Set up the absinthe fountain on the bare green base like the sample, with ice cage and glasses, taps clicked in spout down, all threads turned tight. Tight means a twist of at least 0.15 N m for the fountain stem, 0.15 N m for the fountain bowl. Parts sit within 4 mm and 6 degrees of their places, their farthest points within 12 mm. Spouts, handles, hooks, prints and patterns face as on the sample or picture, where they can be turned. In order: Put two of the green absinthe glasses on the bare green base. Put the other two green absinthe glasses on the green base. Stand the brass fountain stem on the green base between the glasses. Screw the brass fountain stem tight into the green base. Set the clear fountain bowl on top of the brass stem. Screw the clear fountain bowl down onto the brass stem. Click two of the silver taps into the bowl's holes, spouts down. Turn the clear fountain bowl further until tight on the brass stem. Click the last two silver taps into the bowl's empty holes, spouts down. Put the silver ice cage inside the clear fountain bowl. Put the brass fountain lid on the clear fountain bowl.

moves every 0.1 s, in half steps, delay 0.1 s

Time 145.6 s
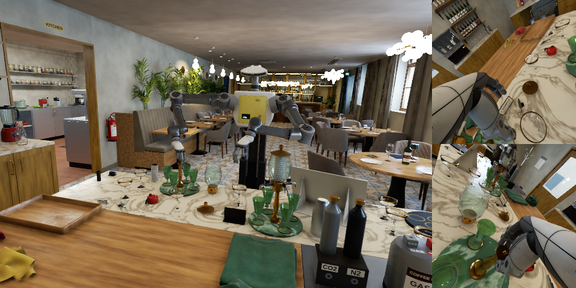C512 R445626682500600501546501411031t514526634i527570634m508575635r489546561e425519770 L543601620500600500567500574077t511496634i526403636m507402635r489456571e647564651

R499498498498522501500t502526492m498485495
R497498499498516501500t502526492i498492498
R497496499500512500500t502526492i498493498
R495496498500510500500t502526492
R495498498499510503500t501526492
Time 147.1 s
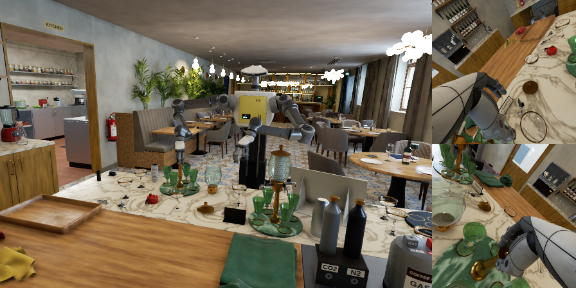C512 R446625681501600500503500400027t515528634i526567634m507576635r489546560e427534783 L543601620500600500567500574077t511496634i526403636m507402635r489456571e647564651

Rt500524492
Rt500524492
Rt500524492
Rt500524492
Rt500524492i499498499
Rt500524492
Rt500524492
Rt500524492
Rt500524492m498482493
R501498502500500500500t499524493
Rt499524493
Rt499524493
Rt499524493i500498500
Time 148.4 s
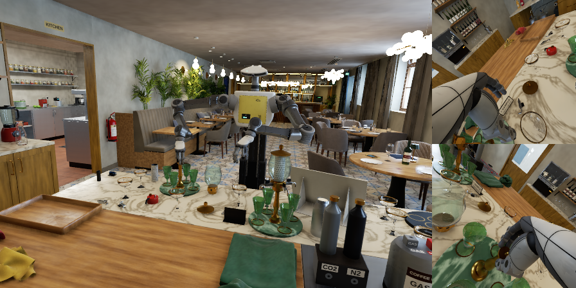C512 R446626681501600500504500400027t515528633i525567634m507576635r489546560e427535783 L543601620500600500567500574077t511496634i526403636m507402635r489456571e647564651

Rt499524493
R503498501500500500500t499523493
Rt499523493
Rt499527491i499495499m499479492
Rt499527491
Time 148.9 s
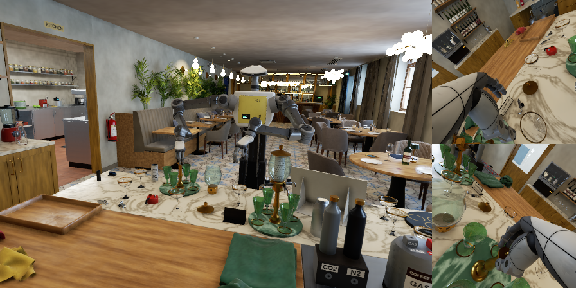C512 R446626681501600500504500400027t515528633i526567634m507576635r489546560e427535783 L543601620500600500567500574077t511496634i526403636m507402635r489456571e647564651

Rt499518495i500497499m499486495
Rt500504499i500500499m500497499
Rt500499500i500501500m500501500
Ri500502500
Rm500501500
Rt500499500i500502500m500501500
Rt500497500i500504501m500504500
Rt499493500i500511501m500508500r500498504
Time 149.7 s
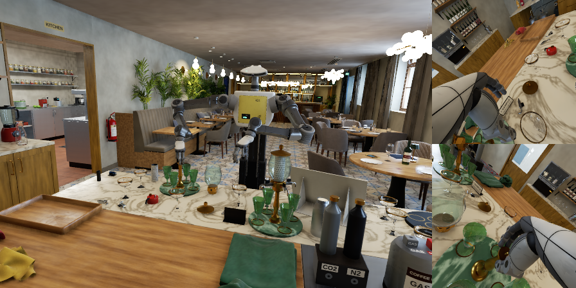C512 R446626681501600500504500400032t514525634i526569634m507579635r489546560e427535783 L543601620500600500567500574077t511496634i526403636m507402635r489456571e647564651

Rt499491500i500513501r500499506
Rt499494500m500503500r500499507
Rt500498500i500506500r500499506
Rm500498500r500499505
Rr500499504
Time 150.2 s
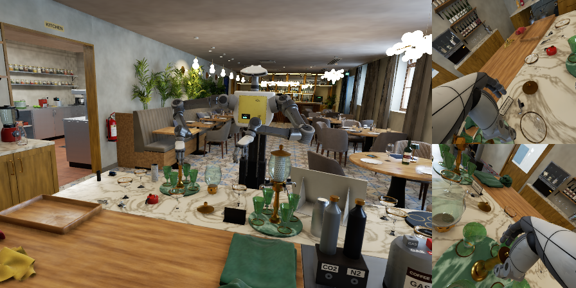C512 R446626681501600500503500400050t513517634i526583635m507585635r489544568e427535783 L543601620500600500567500574077t511496634i526403636m507402635r489456571e647564651

hold
hold
R496480501501504502500
R494462500
R516452496501500502500
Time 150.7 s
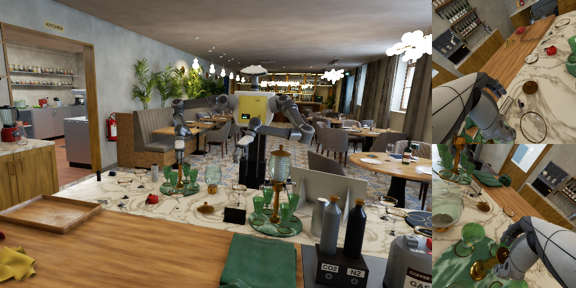C512 R445623681501600500502500400049t513518634i526584635m507584635r489544571e427534783 L543601620500600500567500574077t511496634i526403636m507402635r489456571e647564651

R545450489
R573462482
R593478479501498502500
R600490476500496500500
R600492476498496501500
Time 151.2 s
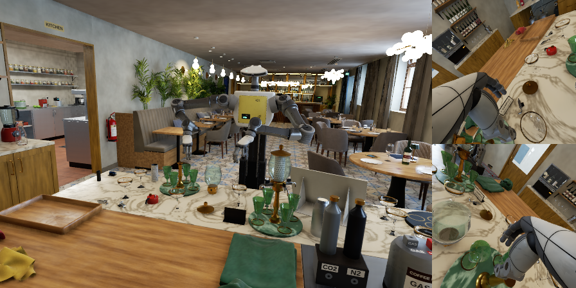C512 R462614677499600501503501400049t513518634i526584635m507584635r489544571e426534780 L543601620500600500567500574077t511496634i526403636m507402635r489456571e648564651

R599494478498496501500e511558446
R601492478500496500500
R600492476500496500500
R598494477501496502500
R593502479
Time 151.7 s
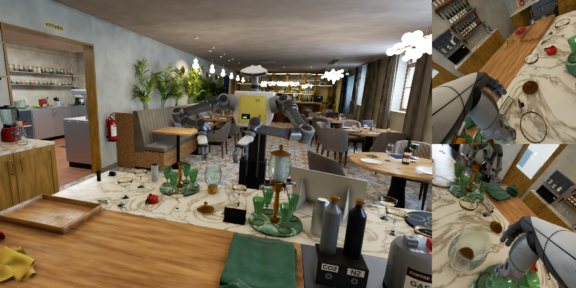C512 R488613669499600500506500400049t513518634i526584635m507584635r489544571e430550765 L543601620500600500567500574077t511496634i526403636m507402635r489456571e647564651

R579510482500498500500
R549522489
R518528497
R503520503
Re499498498
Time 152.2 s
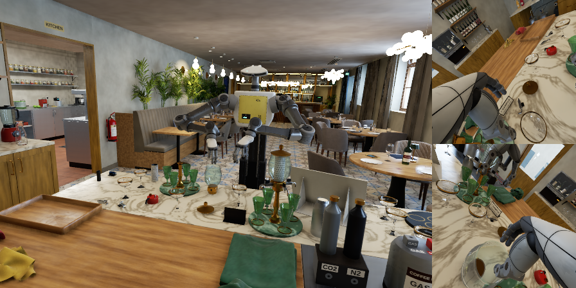C512 R502618666499600501508501400049t513518634i526584635m507584635r489544571e437564753 L543601620500600500567500574077t511496634i526403636m507402635r489456571e647564651

hold
hold
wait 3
R501498502
hold
hold
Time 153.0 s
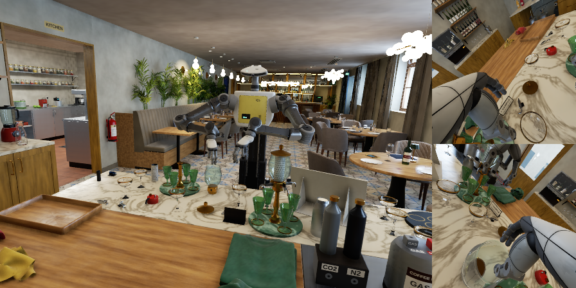C512 R502618666499600500508501400049t513518634i526584635m507584635r489544571e437563753 L543601620500600500567500574077t511496634i526403636m507402635r489456571e647564651

hold
Rt500498501i500504500m500501500
Rt497485501i500519498m500511499r500500506
Rt495466497i500538491m500530495r498510529
Rt494454487i499545484m500546486r496548549
Rt495458481i499538481m499542482r498583537
Rt497474483i499524484m499531481r499584510
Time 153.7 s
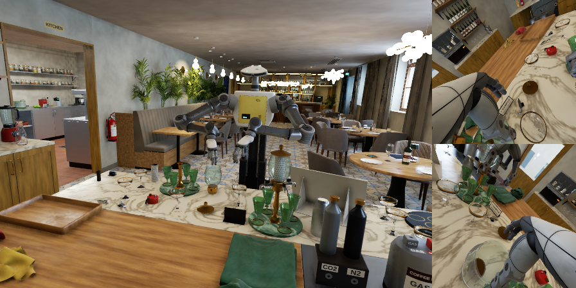C512 R502618666499600500508501400104t508487632i526618628m507612631r487553601e437563753 L543601620500600500567500574077t511496634i526403636m507402635r489456571e647564651

Rr503556489
Rr503520492
Rr502510494
Rt500503501i500496504m500496504r501499503
Rt501507504i500492507m500492508r500494506
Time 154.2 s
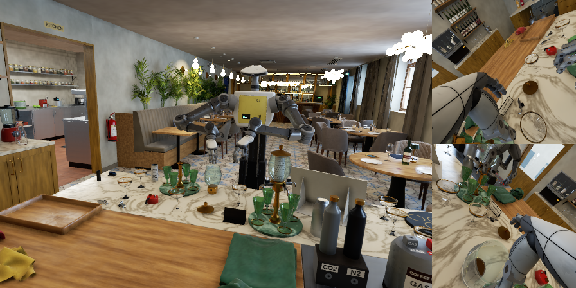C512 R502618666499600500508501400104t506461615i525642612m506642612r489639611e437563753 L543601620500600500567500574077t511496634i526403636m507402635r489456571e647564651

Rt501508508i500490510m500489510r500489510
Rt501511509i500489510m500489510r500488510
Rt501512507i500489509m500489509r500489509
Rt501512505i500488508m500489508r500489508
Ri500494504r500495503
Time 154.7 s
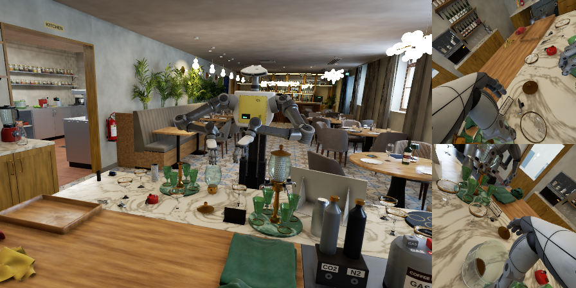C512 R502618666499600500508501400104t507473625i525629625m506629625r489627623e437563753 L543601620500600500567500574077t511496634i526403636m507402635r489456571e647564651

Ri500495503m500495503r500495503
Rt500502501i500496503m500497503
Rt499494498i500499501m500499501
Rt499501500i500495502m500496501
Rt500496498i500499501m500499501
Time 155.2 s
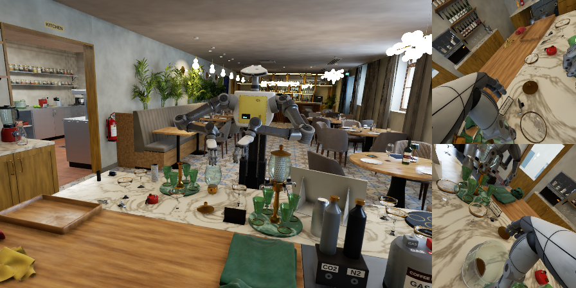C512 R502618666499600500508501400104t507480628i525620631m506620632r489619628e437563753 L543601620500600500567500574077t511496634i526403636m507402635r489456571e647564651

Rt500500499i500499501m500500501
Rt500501500
Rt500505501i500500499m500501498
Rt500517504i500492502m500495500
Rt500502502i500500499m500499500
Ri500502500m500500501
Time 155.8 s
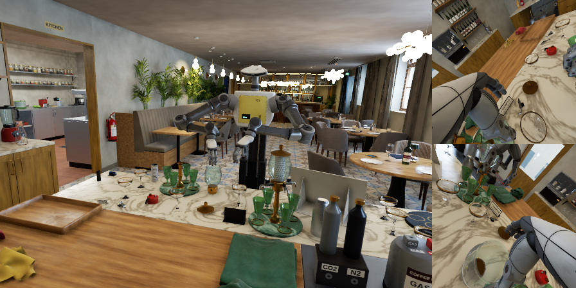C512 R502618666499600500508501400104t508485629i525617632m506618631r489619628e437563753 L543601620500600500567500574077t511496634i526403636m507402635r489456571e647564651

Rt499494499i500504499
R503502503
R507506506
R510514509499500498500
R511524511
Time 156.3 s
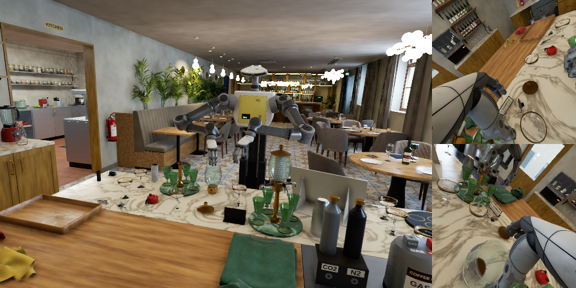C512 R502619666499600500508501400104t508484630i525618632m506618632r489619628e437564754 L543601620500600500567500574077t511496634i526403636m507402635r489456571e647564651

R507528508
R506524504
R503520503
R501516502
R503508501
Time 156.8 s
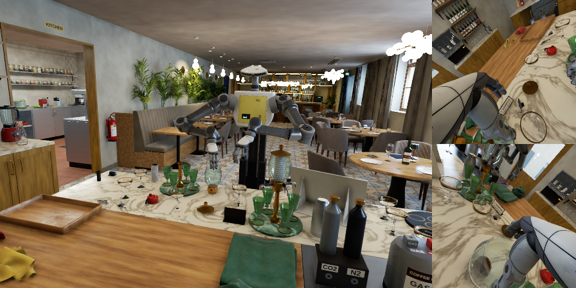C512 R503626667500600500508500400104t508484630i525618631m506618632r489619628e439569756 L543601620500600500567500574077t511496634i526403636m507402635r489456571e647564651

R503502501
hold
hold
Rt500502501i500499501m500498501r500498501
Rt501506503i500496503m500495503r500495503
hold
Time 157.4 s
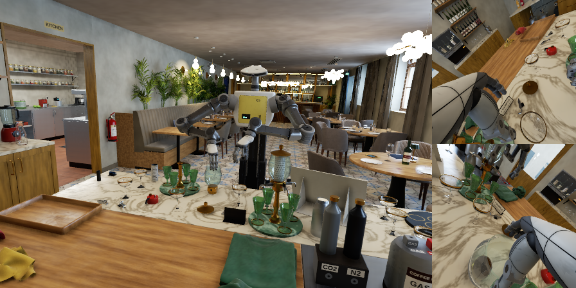C512 R503627667500600500508500400104t508485630i525618632m506617633r489618629e440569756 L543601620500600500567500574077t511496634i526403636m507402635r489456571e647564651

Ri500493503m500495502r500495502
Rt501504502i500493502m500494501r500494501
Ri500494501m500494500
Rt501504501i500496500r500495500
Ri500496500m500496500r500495500
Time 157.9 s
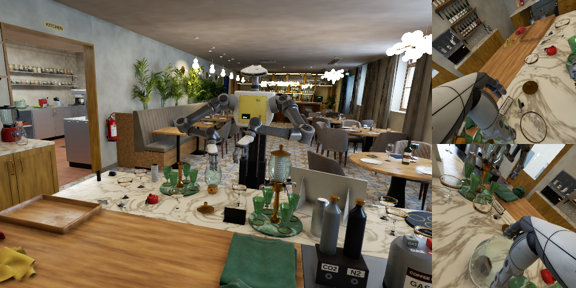C512 R503627667500600500508500400101t509491633i525609636m506609636r489610631e440569756 L543601620500600500567500574077t511496634i526403636m507402635r489456571e647564651

Ri500495500m500495500
Rt500498500i500495500r500495500
Rt500497499i500496500m501500500r500495500
Rt499496498i500508500m500508499r500504500
Rt499506499i500502502m500505500
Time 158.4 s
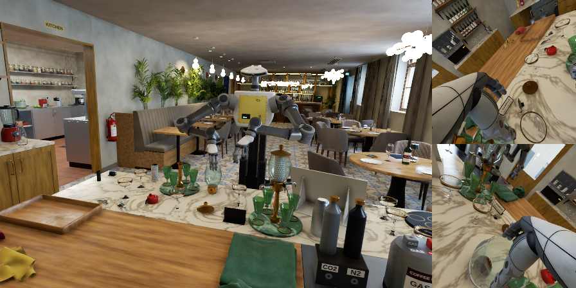C512 R503627667500600500508500400096t509491633i525603635m506605635r489602631e440569756 L543601620500600500567500574077t511496634i526403636m507402635r489456571e647564651

Rt499520501i499489502m500489500
Rt501533504i499476500m500484500r500498500
Rt500528504m500486500r500493500
Rt500531503i499482499r500490500
Rt501532502i499485500m500491500r500491500
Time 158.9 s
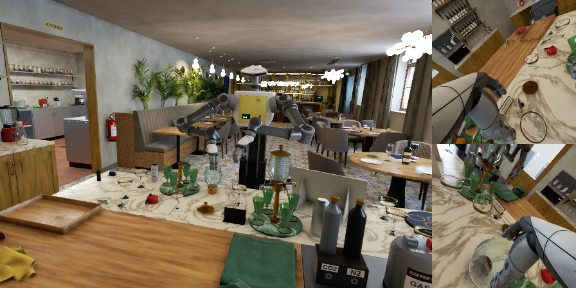C512 R503627667500600501508501400090t510496634i525600636m506603635r489603631e440569756 L543601620500600500567500574077t511496634i526403636m507402635r489456571e647564651

Rt500531501i499485500r500495500
Rt500531501
Rt500530501
R501498504t500530501
R501480504t500529501i498484500
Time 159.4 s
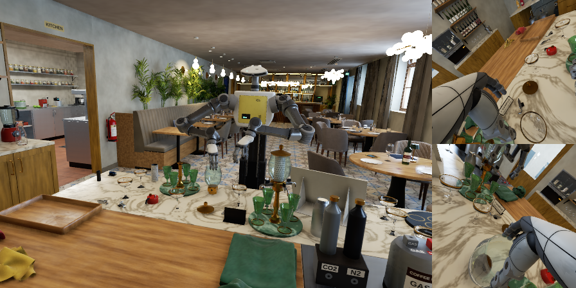C512 R503627667499600501508501400089t510497635i526601636m506604635r489601631e439569756 L543601620500600500567500574077t511496634i526403636m507402635r489456571e647564651

R501456504498496501500t500529501
R494424502498488501500t500529501
R483398507500478500500t500529501e457406493
R476388509500468500500t500529502i498483501e451376500
R474386510500460500500t500529502e456366509
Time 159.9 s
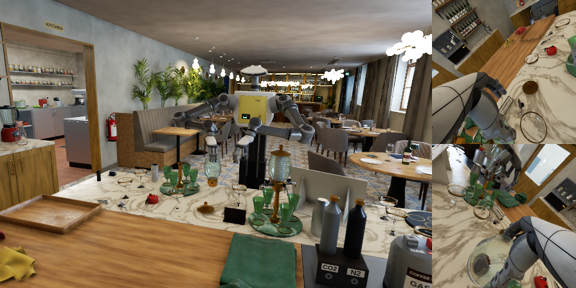C512 R500611668499600500520500402089t510497634i525601635m506604635r489601631e434558755 L543601620500600500567500574077t511496634i526403636m507402635r489456571e647564651

R471386509500454500500t500529501e465356514
R471386509500450500500t500529501m500490500e476356516
R469386510500448500500t500529501e488362518 Le497498499
R467388509500446500500t500529501e498372516
R459392510500446500500t500529501e503400518
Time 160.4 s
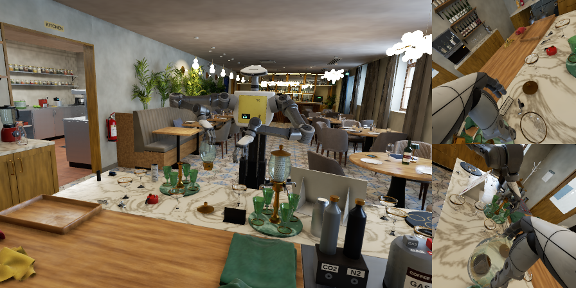C512 R493585671499600500557501418089t510497635i525601636m506604635r489601631e426521760 L542601620500600500567500574077t511496634i526403636m507402635r489456571e647563651

R448396514499444498500t500529501
R433412520500444500500t500529501
R421430522500444500500t500528501
R408450523502446499500t500528501
R400468524502448499500t500528501
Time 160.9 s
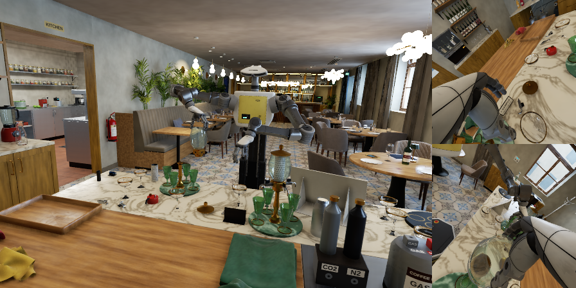C512 R473562675499600498593500462089t510497634i525601636m506604635r489601631e427504766 L543601620500600500567500574077t511496634i526403636m507402635r489456571e647564651

R399484527502452499500t500528501
R401496526501458502500t499528501r501496500
R413516524501466502500t499528501e498516479
R431534521501472502500t499528501e498522479
R464542512501484502500t499529501e498522479
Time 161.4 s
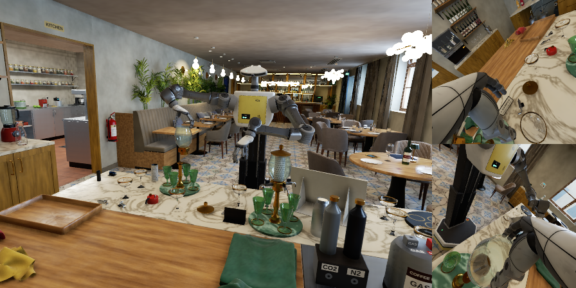C512 R447563682501600498600499500089t510496634i525601636m506604635r489601631e426506765 L542601620500600500567500574077t511496634i526403636m507402635r489456571e648564651

R490540506t499528501
R503520503t499529501
R505502502t499529501
Rt499528501
Rt499528501
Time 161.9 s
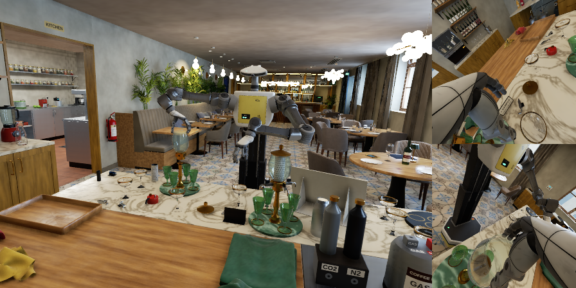C512 R444571682500600499600500505089t510496634i525601636m506603635r489600631e426509764 L543601620500600500567500574077t511496634i526403636m507402635r489456571e648564651

Rt499528501
Rt499528502
Rt499528502
Rt499528502
Rt499528501
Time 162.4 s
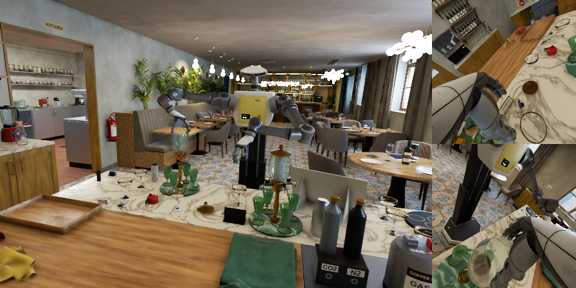C512 R443571682500600499600500505090t510496634i525601636m506603635r489600631e426509764 L542601620500600500567500574077t511496634i526403636m507402635r489456571e648564651

Rt499528501i497483500
R506492504t499528501
Rt499528501
Rt499528501
R505492502t499528501
Rt499528501
Rt499528502
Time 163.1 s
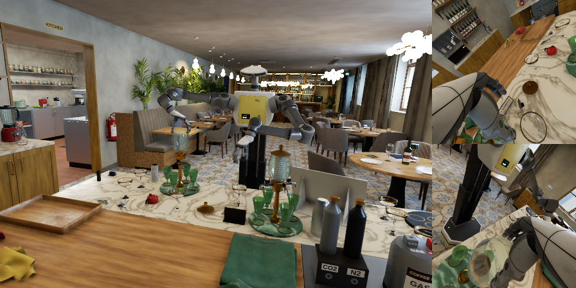C512 R444571683500600499600500505089t510496634i525600636m506603635r489600631e426509764 L543601620500600500567500574077t511496634i526403636m507402635r489456571e648564651

R505494502t499528502
R508496503496500501500t499528502
R508500503495500504500t499528501
R509506505493500505500t499528501
R509506505t499528501
R506504504t499528502
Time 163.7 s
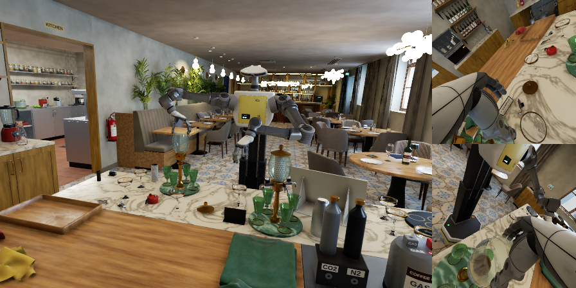C512 R445573683498600496600503505089t510496634i525600636m506603635r489600631e426509766 L543601620500600500567500574077t511496634i526403636m507402635r489456571e648564651

Rt499528502
R504496500t499527502
Rt499527502
R505492502498500501500t499527501r501496500
Rt499527501
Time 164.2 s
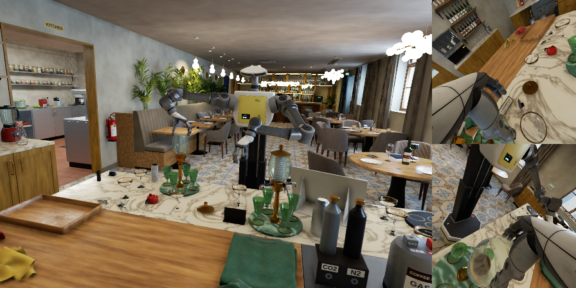C512 R445574683498600495600503505090t510496634i525600636m506603635r489600631e426510766 L542601620500600500567500574077t511496634i526403636m507402635r489456571e648564651

Rt499527502
R501494504t499527502
R501498504t498527502
R503502503t498527502
R503502503t498527502
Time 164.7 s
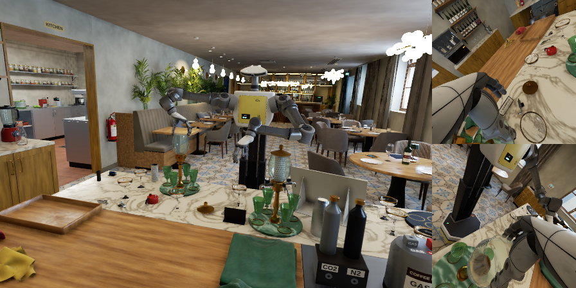C512 R445575683497600495600503505090t510495634i525600636m506603635r489600631e426510766 L543601620500600500567500574077t511496634i526403636m507402635r489456571e648564651

R503504503t498528502
R503492503t499528502
Rt499528502m500492501
Rt499528502
R503494501t499528502
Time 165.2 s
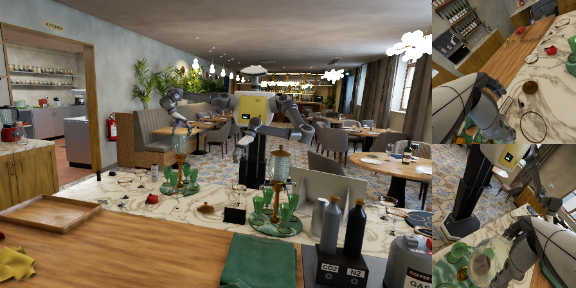C512 R445575683497600494600503505090t510495634i525600636m506603635r489600631e426510766 L543601620500600500567500574077t511496634i526403636m507402635r489456571e648564651

Rt498528502m500492500
Rt498528502
Rt498528502
R505496502t498528502
R505500502t498528502
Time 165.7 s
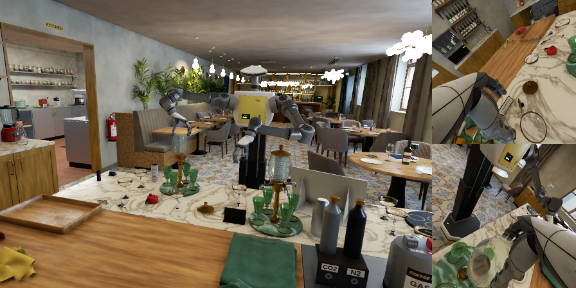C512 R445575683497600495600503505090t509495634i525600636m506603636r489600631e426510766 L543601620500600500567500574077t511496634i526403636m507402635r489456571e648564651

R505504502t498528502
R503506503t498528502
R503508503t498528502
R503494501500500500500t498528502
R501494502t498528502
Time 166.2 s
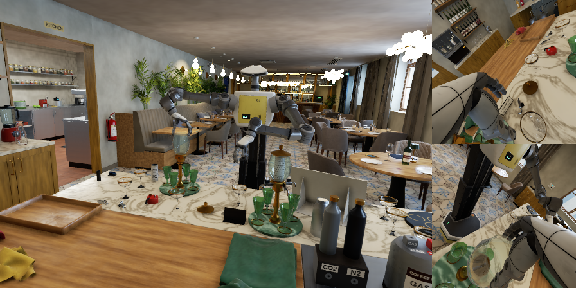C512 R445575683497600494600503505090t509495634i525600636m506602635r489599631e426510766 L543601620500600500567500574077t511496634i526403636m507402635r489456571e648564651

Rt498528502
Rt498528502
Rt498528502
Rt498528502
Rt498528502
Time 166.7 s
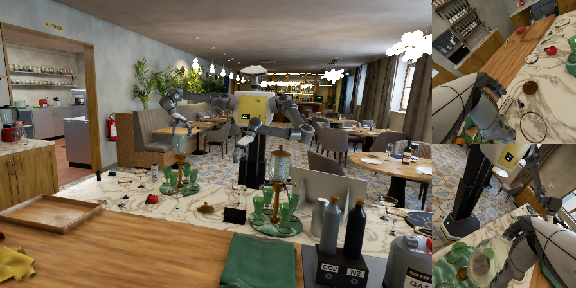C512 R445575683497600494600503505090t509495634i525600636m506602635r489599631e426510766 L543601620500600500567500574077t511496634i526403636m507402635r489456571e648564651

R503494501t498528502
R503492501t498528502
R503486501t498528502
R503482501t498528502
R505480502t498528502i498483501
R505484502t498528502
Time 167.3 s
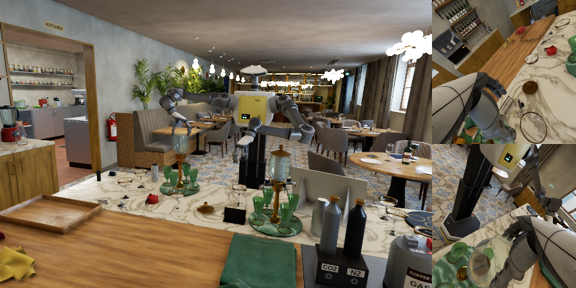C512 R445574683497600494600503505090t509495634i525600636m506603635r489599631e426510766 L542601620500600500567500574077t511496634i526403636m507402635r489456571e648564651

R505488502t498527502
Rt498527502
Rt498527502
Rt498527502
R503492503t498527502
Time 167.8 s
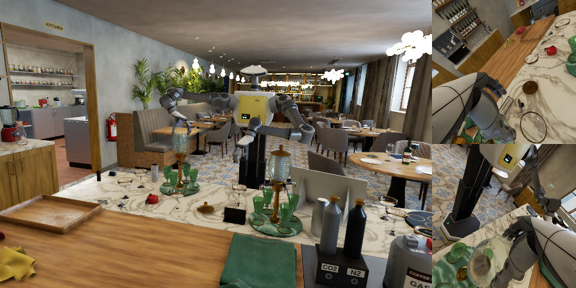C512 R445573683497600494600503505090t509495634i525600636m506603635r489600631e426509766 L543601620500600500567500574077t511496634i526403636m507402635r489456571e648564651

Rt498527502
Rt498527502
Rt498527502
Rt498527502
R505494502t498527502
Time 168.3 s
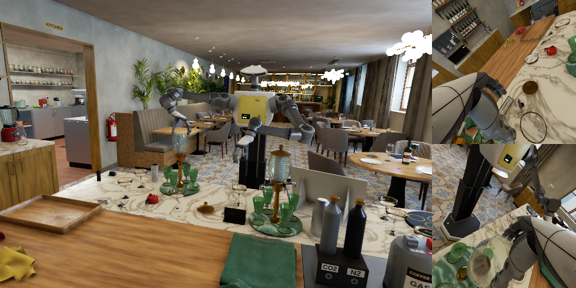C512 R445572683497600494600503505090t509495634i525600636m506603635r489600631e426509766 L543601620500600500567500574077t511496634i526403636m507402635r489456571e648564651

R505498502t498527502
R505500502t498527502
R504500500t498527502
Rt498527502
R503494503t498527502m500491500
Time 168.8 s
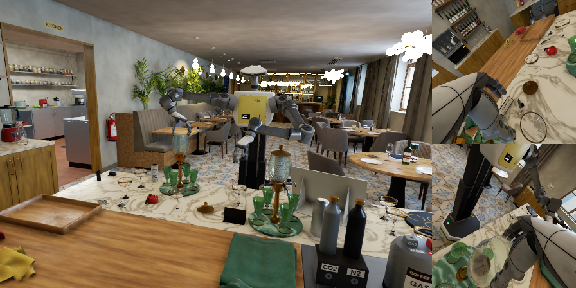C512 R445574683497600494600503505090t509495634i525600636m506603635r489600631e426510766 L543601620500600500567500574077t511496634i526403636m507402635r489456571e648564651

Rt498527502
Rt498527502
Rt498527502
R505496502t498527502
R505500502t498527502r502496501
